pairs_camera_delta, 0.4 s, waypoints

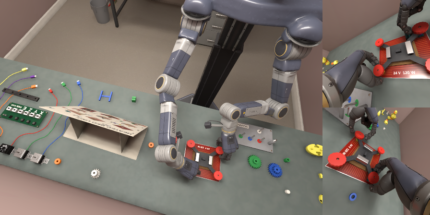R 125 292 839, -3 47 88, 95 29 -12, 47, tips 15 16 124, 24 78 126, 6 78 126, -10 40 66, -21 39 59. L 300 216 885, -3 47 88, -21 -87 45, 47, tips 15 -15 124, 24 -77 126, 7 -78 126, -10 -40 66, -21 -39 59. Base. Camera 921, 3 -47 -88

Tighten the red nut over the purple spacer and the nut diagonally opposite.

R: position x=+0 y=+0 z=+0 rotation rx=+0.0 ry=+0.0 rz=+0.1 grip=+1 thumb thumb_x=+0 thumb_y=-1 thumb_z=+0 index index_x=+0 index_y=+0 index_z=+0 middle middle_x=+0 middle_y=+0 middle_z=+0 ring ring_x=+0 ring_y=+0 ring_z=+0 little little_x=+1 little_y=+0 little_z=+0 | L: position x=+1 y=+2 z=+1 rotation rx=+0.0 ry=+0.0 rz=+0.1 grip=-1 thumb thumb_x=+0 thumb_y=+0 thumb_z=+0 index index_x=+0 index_y=+1 index_z=+0 middle middle_x=+0 middle_y=+1 middle_z=+0 ring ring_x=+0 ring_y=+0 ring_z=-1 little little_x=+0 little_y=+0 little_z=+0 | base forward=+0 left=+0 turn_left=+0.0
